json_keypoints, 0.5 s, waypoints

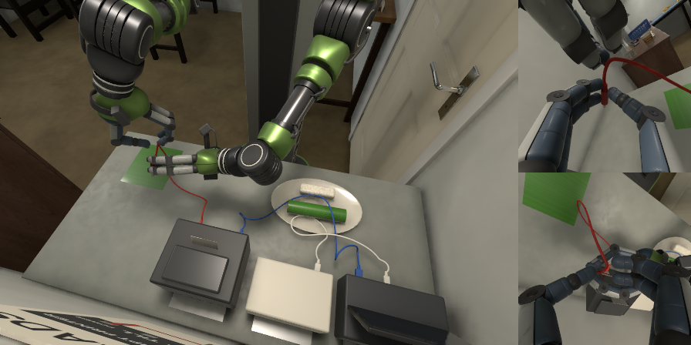R 466 -84 225, -9 16 -98, -63 75 18, 18, tips 0 -18 129, 12 17 131, -12 17 130. L 496 -74 194, 48 -87 7, -59 -38 -71, 5, tips 0 12 146, 12 -9 147, -12 -10 147. Base. Camera 701 258 635, -51 -21 -83, -39 92 0
{"right": {"points": [476.7, -103.3, 343.1, 478.2, -97.8, 221.7, 454.2, -69.5, 228.6], "thumb": [0.0, -18.1, 129.4], "index": [11.5, 16.5, 130.5], "middle": [-11.5, 17.0, 130.4]}, "left": {"points": [438.3, 30.5, 185.3, 489.2, -78.9, 184.9, 503.8, -69.4, 202.5], "thumb": [0.0, 12.1, 145.7], "index": [11.5, -9.3, 146.9], "middle": [-11.5, -10.2, 147.3]}, "base": [0.0, 0.0, 0.000]}

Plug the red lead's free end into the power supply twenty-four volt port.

{"right": {"points": [482.6, -114.5, 386.7, 494.3, -121.2, 262.4, 449.9, -68.5, 275.1], "thumb": [0.0, -34.4, 130.4], "index": [11.5, 32.7, 131.6], "middle": [-11.5, 33.1, 131.4]}, "left": {"points": [369.8, 117.3, 216.0, 402.9, 9.6, 173.5, 414.1, 8.4, 190.1], "thumb": [0.0, 3.0, 142.3], "index": [11.5, -2.6, 144.1], "middle": [-11.5, -2.0, 144.3]}, "base": [0.1, 0.0, 0.000]}
